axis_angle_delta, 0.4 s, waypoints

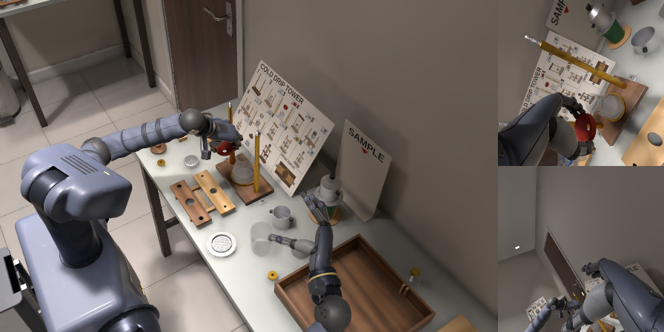R 469 -97 417, -24 97 -5, 87 24 43, 96, tips 15 -12 123, 21 106 124, 4 106 125, -13 107 122, -28 104 102. L 567 399 162, 9 35 -93, -97 25 0, 49, tips 15 -13 124, 24 -77 126, 6 -77 125, -10 -41 57, -22 -42 51. Base. Camera 70 -591 1251, 35 59 -73, 86 -51 0

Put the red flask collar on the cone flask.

right position: 0.0 0.0 0.0
left position: 5.1 -3.3 -0.6; rotation: 0.00 0.06 -1.00 2.3; gripper: 3.4; thumb: 0.1 -1.8 -0.3; index: -0.1 0.9 -0.1; middle: 0.0 0.9 -0.2; ring: 0.0 -0.2 -0.1; little: 0.0 0.0 0.0
base: 0.0 0.0 0.0
